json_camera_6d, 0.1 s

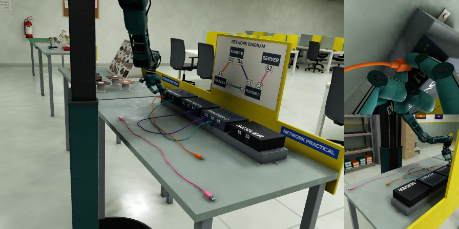R -64 -114 1779, 43 77 47, 79 -57 22, 24, tips 0 30 106, 13 8 156, -14 8 156. Base. Camera 1369, 7 -95 -30
{"arm": {"position": [-0.064, -0.114, 1.779], "rotation": [-0.440, -0.271, 0.856, 0.788, -0.574, 0.224], "gripper": 0.024, "thumb": [0.000, 0.030, 0.106], "index": [0.013, 0.008, 0.156], "middle": [-0.014, 0.008, 0.156]}, "base": [0.000, 0.000, 0.000]}

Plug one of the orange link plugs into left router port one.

{"arm": {"position": [-0.056, -0.114, 1.784], "rotation": [-0.438, -0.271, 0.857, 0.788, -0.574, 0.221], "gripper": 0.009, "thumb": [0.000, 0.030, 0.106], "index": [0.006, 0.004, 0.153], "middle": [-0.006, 0.004, 0.153]}, "base": [0.000, 0.000, 0.000]}
